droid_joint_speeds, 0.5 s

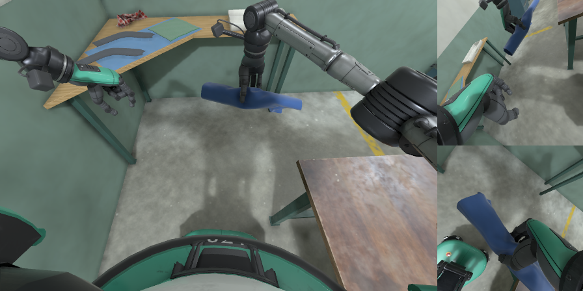R joints 80 14 -70 61 68 -96 44, 552 -48 154, -57 1 -82, 82 -2 -57, 27, tips 20 18 125, 19 63 127, 4 58 127, -13 55 122, -28 52 109. L joints 30 84 -25 114 99 -58 -23, 444 304 194, -1 0 -100, -70 72 0, 20, tips 15 -22 124, 16 -72 125, 6 -43 74, -10 -41 66, -21 -39 60. Torso joints 284. Base. Head 4 52. Camera 110 5 526, 55 4 -83, 6 -100 -1

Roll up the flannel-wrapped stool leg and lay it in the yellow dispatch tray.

[0.00, 0.00, 0.00, -0.01, 0.00, 0.00, 0.00, 0.87, 0.000, 0.000, 0.000, 0.000, 0.000, 0.000, 0.000, 0.000, 0.000, 0.000, 0.000, 0.000, 0.000, 0.000, 0.000, 0.00, 0.00, 0.00, 0.00, 0.00, 0.00, 0.00, 0.79, 0.000, 0.000, 0.000, 0.000, 0.000, 0.000, 0.000, 0.000, 0.000, 0.000, 0.000, 0.000, 0.000, 0.000, 0.000, 0.000, 0.059, 0.016, 0.030, 0.00, 0.00]
